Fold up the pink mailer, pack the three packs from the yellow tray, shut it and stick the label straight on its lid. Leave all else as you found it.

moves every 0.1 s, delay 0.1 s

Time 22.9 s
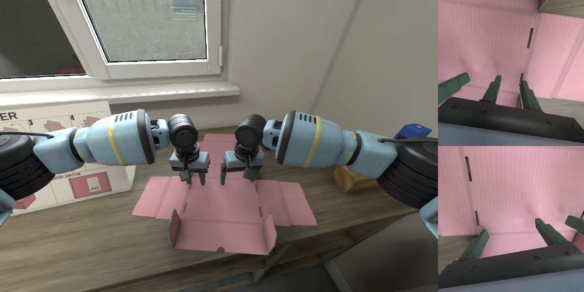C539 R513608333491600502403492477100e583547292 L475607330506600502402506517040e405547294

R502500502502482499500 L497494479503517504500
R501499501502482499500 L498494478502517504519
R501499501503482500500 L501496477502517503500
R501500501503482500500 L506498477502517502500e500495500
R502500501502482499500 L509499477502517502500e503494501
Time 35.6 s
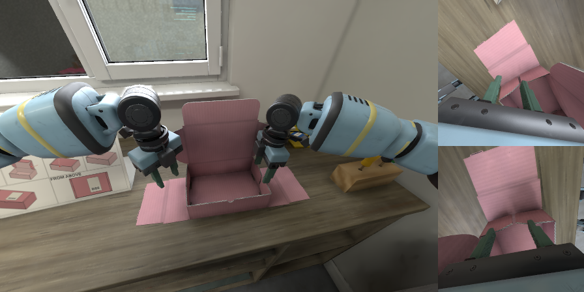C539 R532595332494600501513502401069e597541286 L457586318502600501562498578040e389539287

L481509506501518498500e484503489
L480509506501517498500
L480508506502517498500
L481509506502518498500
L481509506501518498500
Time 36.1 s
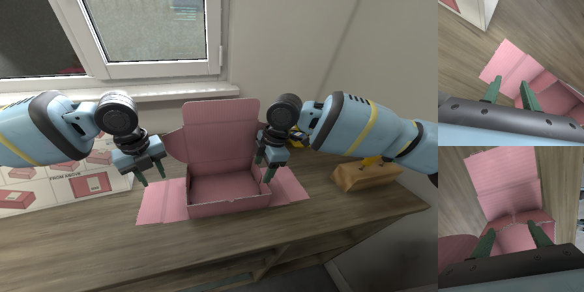C539 R532594332494600501513502401069e597541286 L446590321505600502584494553040e379541280

L480510506501518498500
L480510506502518498500
L481511506502518498500
L485522505501514499500
L490538503500509500500e495513494
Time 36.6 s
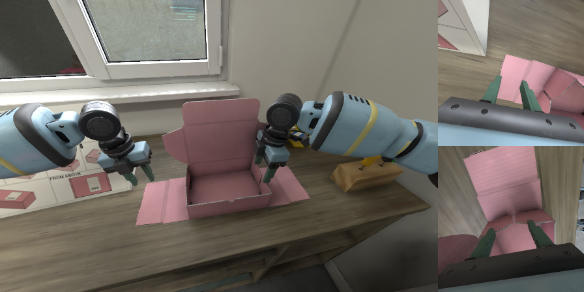C539 R532594332494600501513502401069e597541286 L436595323510599502597490522040e372545274

L495540502500505500500e498512497
L499530501
L500518500
hold
L500504501
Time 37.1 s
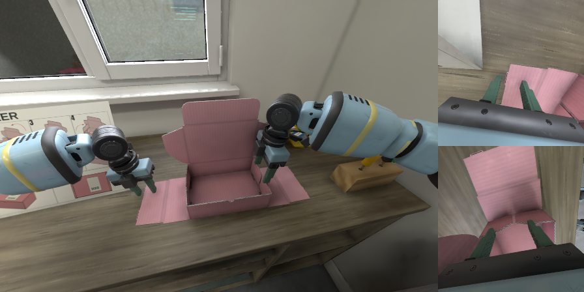C539 R532595332494600501513502401069e597541286 L433610324510599502598490516040e371551272

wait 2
R500520494 L503503501
R500521494 L506503501
L513503502
L518503502
L514501502
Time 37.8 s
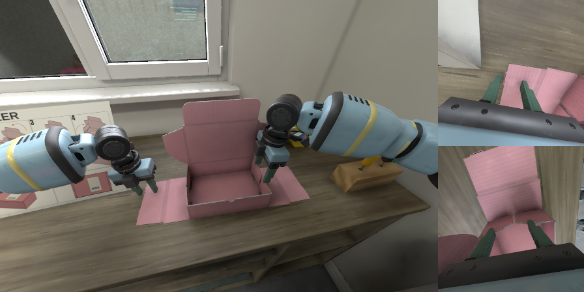C539 R532595332494600501513502401069e597541286 L435610324509600502598491516040e373551274

L512499501
R501522495 L511494501
L512489501
L513486501
L515485501
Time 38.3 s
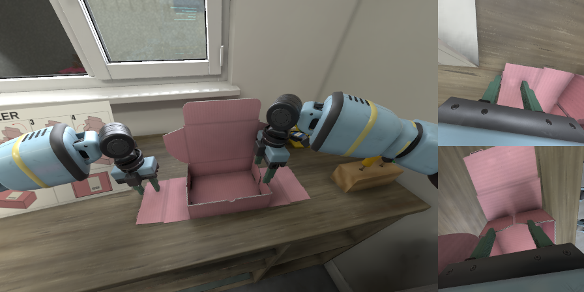C539 R532595332494600501513502401069e598541286 L436609324507600501598493517042e375551275

L517485502
L519485503
L524484508
L527485512e514492513
L523493511
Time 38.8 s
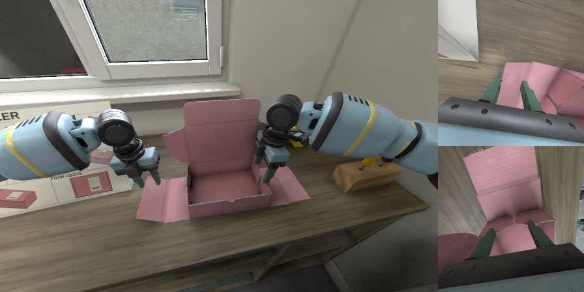C539 R532595332494600501513502401069e598541286 L440599326507600501598493517042e377547278

hold
hold
hold
L499505499
L490504494
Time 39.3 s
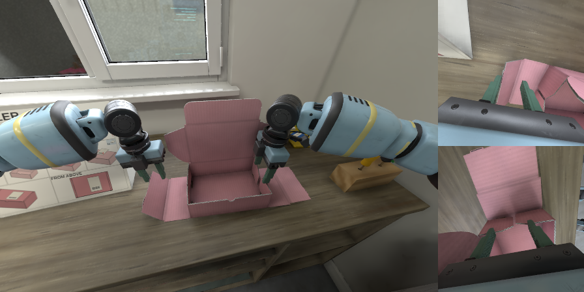C539 R532595332494600501513502401069e598541287 L444596327507600500598493516041e380545281

L483510492
L481517496
L486527499
L495530500
L505519501
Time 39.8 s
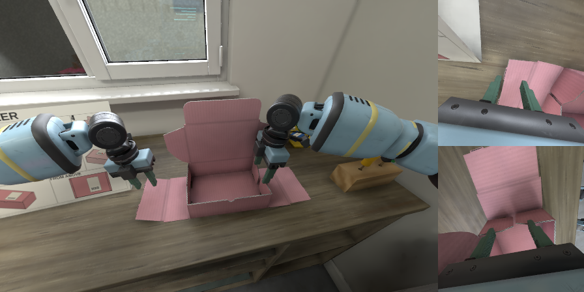C539 R532595332494600501513502401069e598541286 L436603324510599502598490516040e373549274

L512502503
L514488504
L515480504e507489508
L519479509
L520482513
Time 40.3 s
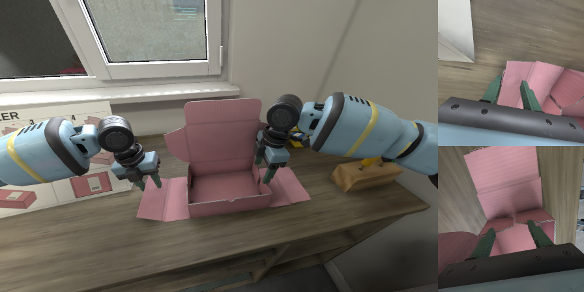C539 R532595332494600502513502401069e598541286 L440603325510600502598490516041e375549277

L513489510
L505496505
hold
hold
L511500504503501501489
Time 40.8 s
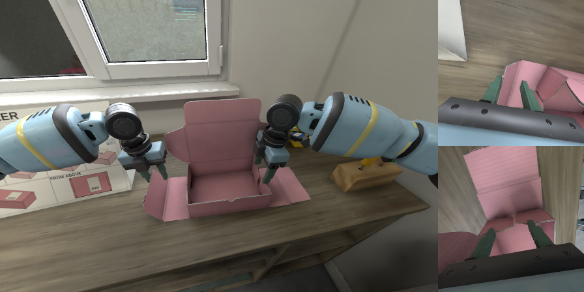C539 R532595332494600501513502401069e598541286 L445598328510599502598490516040e380546280

L519501506506501503485
L517504505511500505500
L510507503515499506495
L504508501517499506500
L501508501518499505495
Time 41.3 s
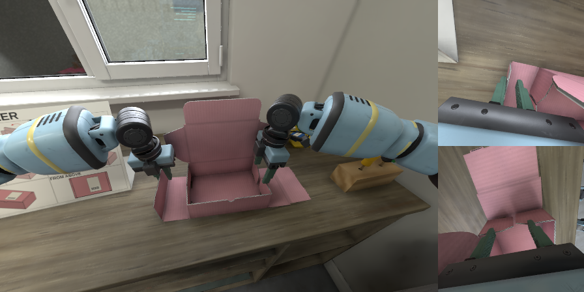C539 R532595332494600501513502401069e598541286 L451598329503598517599494515021e383546283

L500507501518499504500
L499506501517500504494
L498505500517500505500e498502498
L498502500516500504490
L499496501510500503500
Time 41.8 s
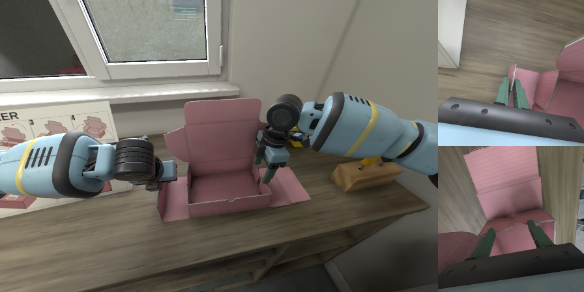C539 R532595332494600501513502401069e598541286 L450601329494587549599499514010e381548281

L504489502503500503500
L507483503502500505500
L511481503501501508500
L517479504501501510500
L523478505501501512510
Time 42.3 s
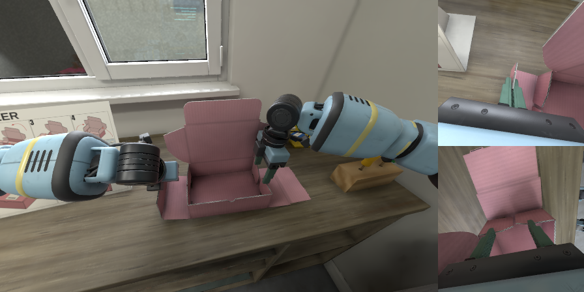C539 R532595332494600501513502401069e598541286 L451595329484583554598509515002e385544285

L529480506501501513506
L534484506500502514500e552477521
Re499507501 L534488506499501515500e556468517
L536493507499501513532e556468510
L532501506501501502500e538478504
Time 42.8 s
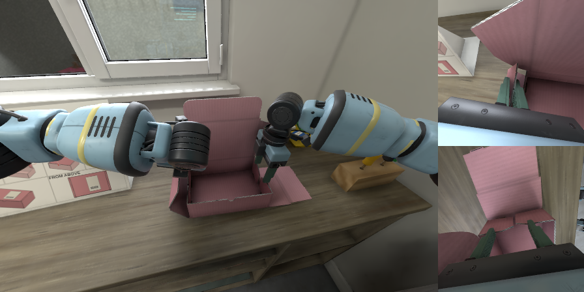C539 R532594332494600501513502401069e598540286 L465584331462577552592536514008e411532296

L525506506502500492500e515488500
R502521496 L521495507502500486500e500491498
L522487507502500485500
L524493508502500485500
L526506508502501486500
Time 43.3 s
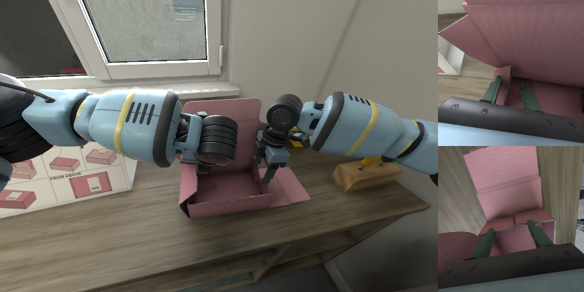C539 R532595332494600501513502401069e598541286 L479582334471579554596525515040e421525296

L523518508501501489500
L517526507501500492484
L506529505499500498500
L496528503497500504477
L488526501497500507500
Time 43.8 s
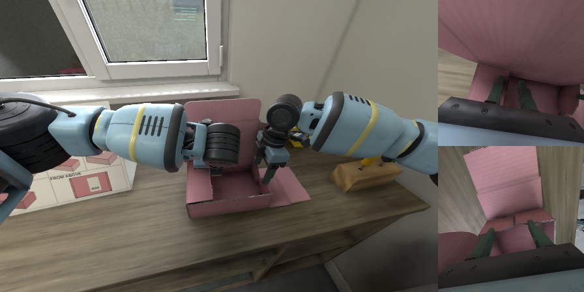C539 R532595332494600501513502401069e598541286 L488591337484582555599509515024e422533298

L482524500497500508500
L480522499496500509500
L481521499496500509500e500503500
L477522499497499509500
L475518499500499508500
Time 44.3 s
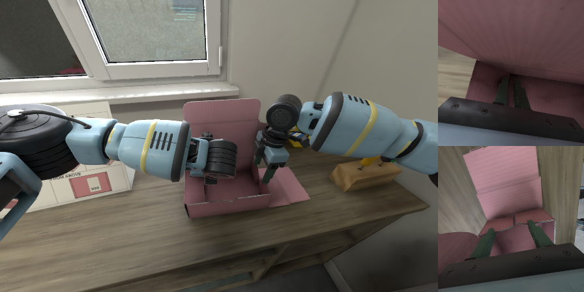C539 R531595332493600501513502401069e597541286 L481602337473582551596523513013e423537299

L480511499503500506500
L482509500504500504500
L485507500
hold
hold
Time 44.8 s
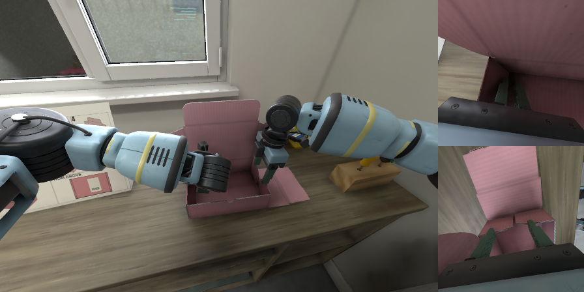C539 R531596332493600501513502401069e597541286 L476606336469577556595529512012e421538299

hold
hold
hold
hold
hold
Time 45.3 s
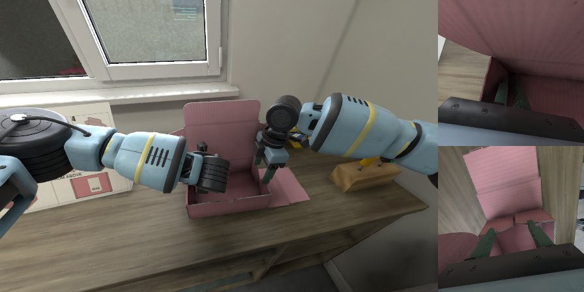C539 R532596332493600501513502401069e597541286 L475607336469577555595529513013e421538299

hold
hold
hold
hold
hold
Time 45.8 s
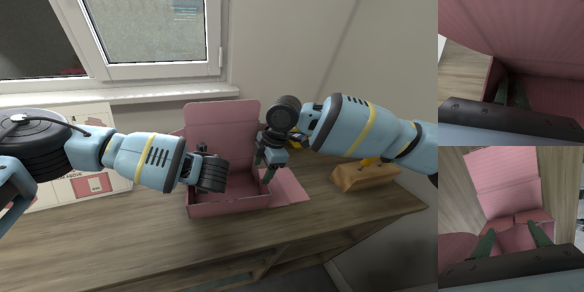C539 R532596332494600501513502401069e597541286 L475607336469577555595529513013e420538299

hold
hold
hold
hold
hold
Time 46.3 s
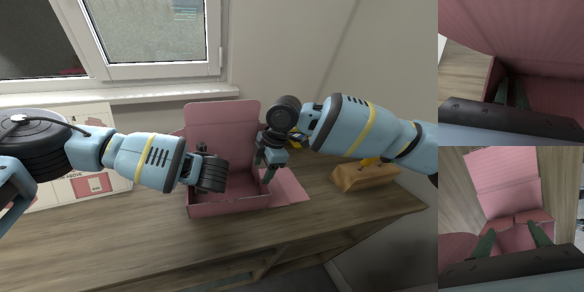C539 R532596332494600501513502401069e597541286 L475607336468577555595530513013e420538299

hold
L495503502500499501500
hold
hold
hold
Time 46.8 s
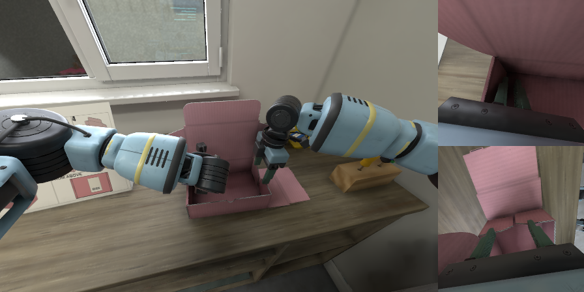C539 R532596332494600501513502401069e597541286 L474607336468577555595530513013e421538299

hold
hold
hold
hold
L497503501505501502500
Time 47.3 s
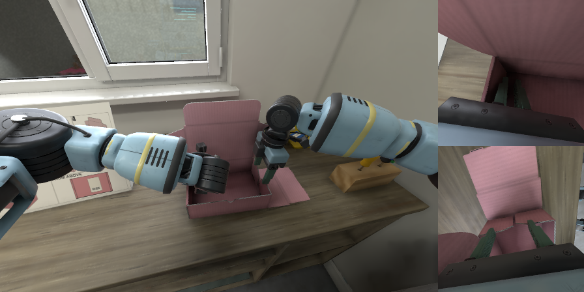C539 R532596332494600501513502401069e597541286 L474607336468577555595530513013e421538299

L497504501510503503500
R503519494 L497507501510502502500
R504516493498501499500 L497511501508501502500
R504511493 L496513500506500501500
R503506493 L496514499
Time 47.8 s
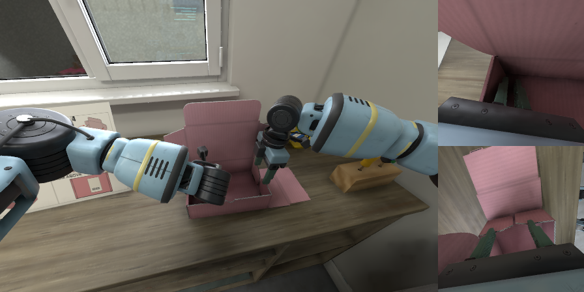C539 R532595332493600501512502401069e598541286 L475607336468570564594531512014e422538299

R501501495 L496514499
R500498497 L497514499
R500498499 L497515499
L497516499
hold
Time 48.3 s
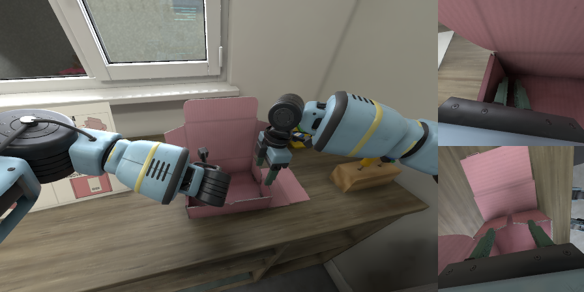C539 R533594330494600499512500401070e598540286 L475608336468570564594532512014e422539299

L497514499
L499503499
R499500501 L501492499503499498500
L506488497501498495500
L512488495498497492500
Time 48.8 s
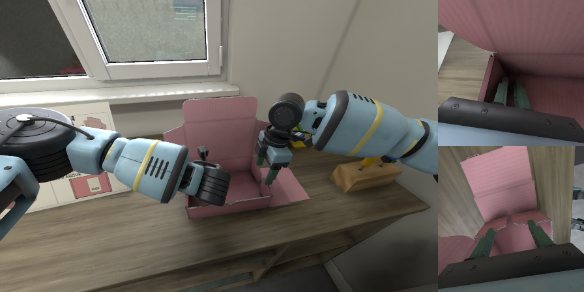C539 R533594330494600499512500401070e598540285 L475605335468571563594531513014e422538298

L514491494495497491500
L512493495494498491500
L507496497496499494500
L503499499
hold
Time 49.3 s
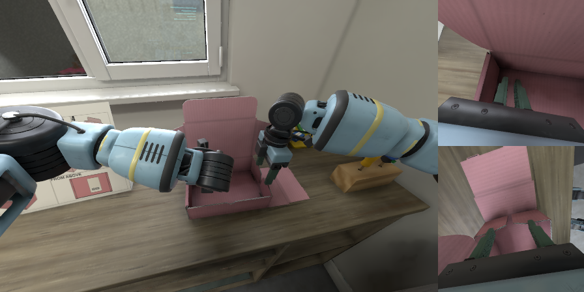C539 R533594330494600499512500401070e598540285 L481602332476580556597519514014e420537298

hold
L500500500
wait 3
R500500500
R499499499 L500501499
hold
hold
L500500500
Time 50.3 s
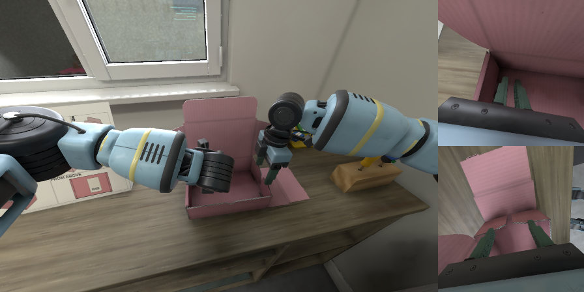C539 R533593329494600499512500401070e598540285 L481602332476579556597519514014e420537298

hold
R500496500 L499501500499499498500
R500484499 L495504501497499495500
R501478500500497499470 L491506502495499492500
R503486503501490499500 L490507502494498491500
R504497505501484499500 L488506501495499492500e479502495
R506501505500482498500 L483503499
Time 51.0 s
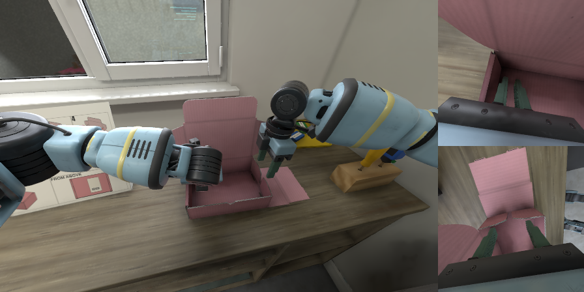C539 R533587330495600500519500402054e598537285 L478604333483585550598510515014e413539297

R505500505501482498500e498498501 L478501497
R504499505501482498500e499497500 L475500496
R505501505501482498500e498498501 L475500496
R505500506501482499500 L475500497
R506500506501482499500 L478500497
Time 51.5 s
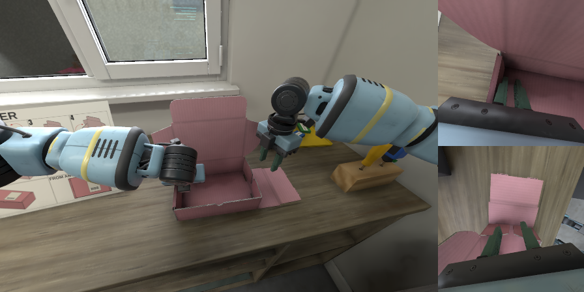C539 R536586332499600499551500414040e597536285 L466604331487586549599507515014e400538292

R506503505501482500500 L483501497
R506505505501482501500 L490501497498499499500
R507506505501482501500 L498502495495499497500
R508506506501482501500 L504503491492500495500
R508507506501482502500 L507504488489501494500
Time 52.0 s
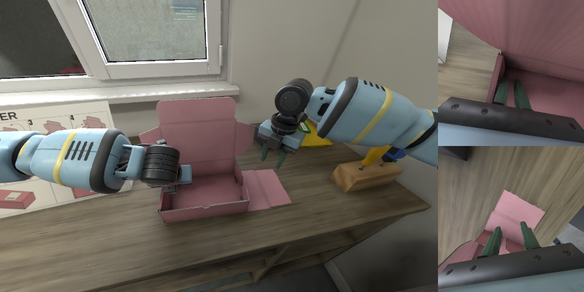C539 R539587335498600500577502437040e598538285 L459604329488588546599505516014e393538289

R508507506501482502500e504503498 L509504486487500492500
R507507506501482502500e504503498 L510505485487500491500
R507506505501482502500e503504499 L510505485487500491500
R508507505501482502500e503505499 L509505485486500492500
R508506506501482502500e504505498 L509504488488501493500
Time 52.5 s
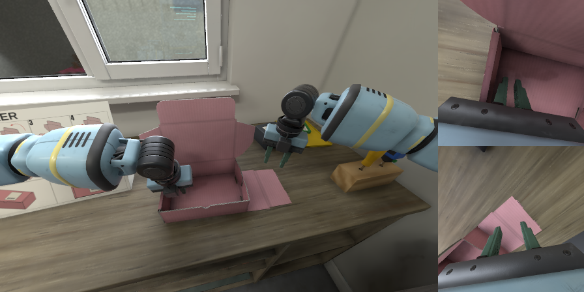C539 R544591338494600500594505467040e601541284 L464607321502597524599494515014e390541287

R508507505501482502500e503505499 L505509492
R507507505501482501500e502504499 L501511498
R507507506501482501500 L500512500
R507517505501483501500 L499513500
R506532505501486502500 L499513500499500500500
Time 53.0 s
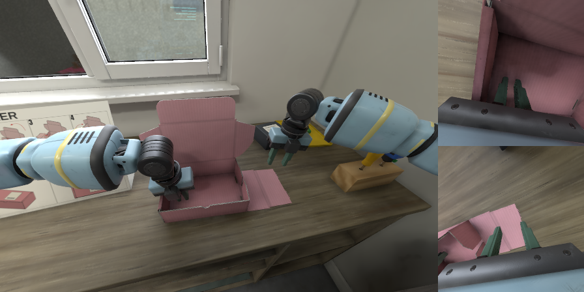C539 R548595341491600499600509501040e602543283 L466610318508599514598489515014e389544288

R504541504500491501500
R502535503500496500500
R500522502
R499511501
hold
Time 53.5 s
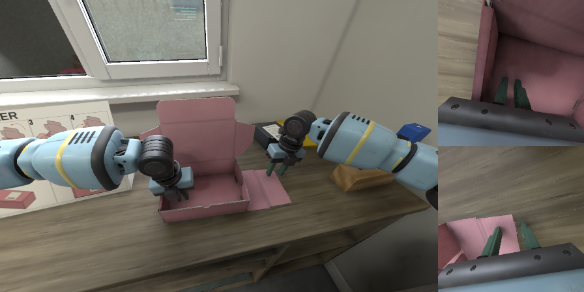C539 R550611343490599498598510516040e602551283 L466610318508599514598490515014e389544288

R500505501
hold
hold
R497504499e501498499 L500516500
R494504497499501501500 L500519500
R488504496499501501500 L499520500
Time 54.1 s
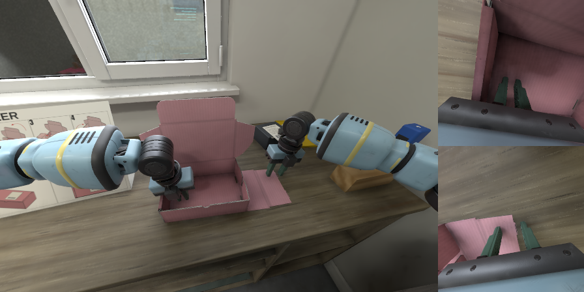C539 R550611343491600499598509515040e602551283 L466610319508599514598490515014e390544288

R484504496
R487503498
R490500499
R490496499
R489491498
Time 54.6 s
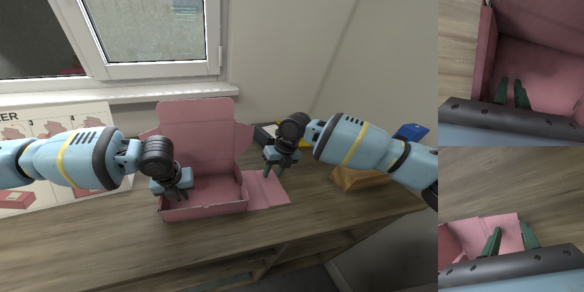C539 R547611342492600499599508514041e600551284 L465610319508599514598490515014e389544288

R488487498
R487485498
R485485498
R482486497
R477486496
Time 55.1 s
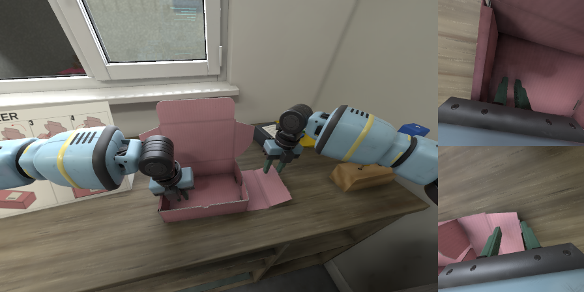C539 R545604342492600500599508514041e600548285 L465610319507599514598490515014e389544288

R473487496
R476494496e491495505
hold
hold
hold
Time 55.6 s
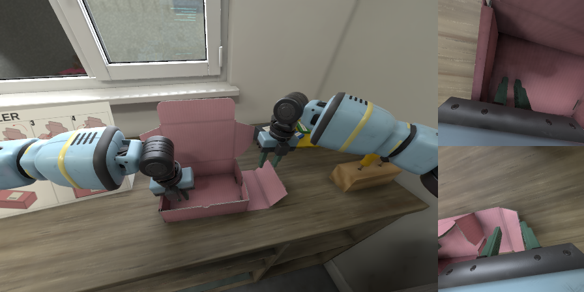C539 R539596341493600500599507514041e597544287 L466610319508599514598490515014e390544288

hold
R501507500
R510506501
R517511503
R519518504
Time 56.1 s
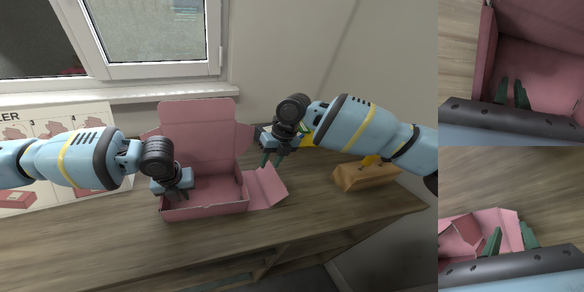C539 R542597341491600499599509515040e599545286 L466610319508599514598490515014e390544288

R514527504
R507531503
R496519501
R488503500
R485489500e494491504
